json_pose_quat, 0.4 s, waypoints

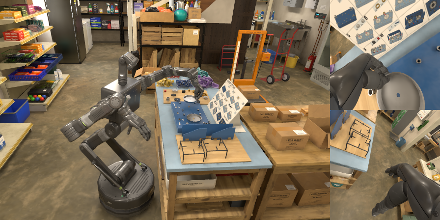R 391 -402 242, 0 0 -100, 99 17 0, 96, tips 15 -12 123, 21 106 124, 4 106 125, -13 107 122, -28 104 102. L 461 425 116, -22 -13 -97, -83 -50 26, 0, tips 15 -44 124, 21 -55 126, 4 -54 124, -12 -48 121, -27 -51 109. Base. Camera 919 -1264 962, -35 80 -49, 91 42 3
{"right": {"position": [0.391, -0.402, 0.242], "rotation": [0.000, -0.645, -0.764, -0.001], "gripper": 0.096, "thumb": [0.015, -0.012, 0.123], "index": [0.021, 0.106, 0.124], "middle": [0.004, 0.106, 0.125], "ring": [-0.013, 0.107, 0.122], "little": [-0.028, 0.104, 0.102]}, "left": {"position": [0.461, 0.425, 0.116], "rotation": [0.111, 0.862, -0.490, -0.066], "gripper": 0.000, "thumb": [0.015, -0.044, 0.124], "index": [0.021, -0.055, 0.126], "middle": [0.004, -0.054, 0.124], "ring": [-0.012, -0.048, 0.121], "little": [-0.027, -0.051, 0.109]}, "base": [0.000, 0.000, 0.000]}

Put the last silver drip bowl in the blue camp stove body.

{"right": {"position": [0.392, -0.402, 0.242]}, "left": {"position": [0.473, 0.387, 0.087], "rotation": [0.114, 0.862, -0.490, -0.065], "thumb": [0.020, -0.077, 0.105], "index": [0.019, -0.032, 0.115], "middle": [0.005, -0.044, 0.119], "ring": [-0.012, -0.046, 0.121]}}
